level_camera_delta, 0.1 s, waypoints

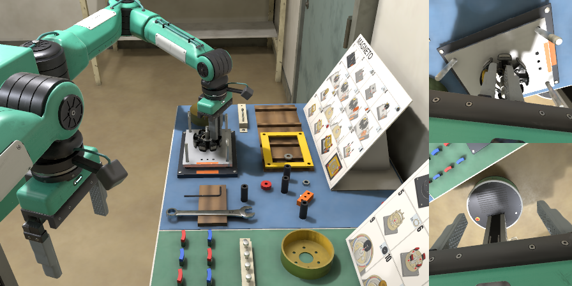R -202 446 427, 0 100 0, -31 0 -95, 110. L -11 667 1021, 0 100 0, -51 0 -86, 13. Base. Camera 731, -1 57 82, 100 2 0

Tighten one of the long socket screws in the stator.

R500500499500500500500 L500500501500467500500 B500499500
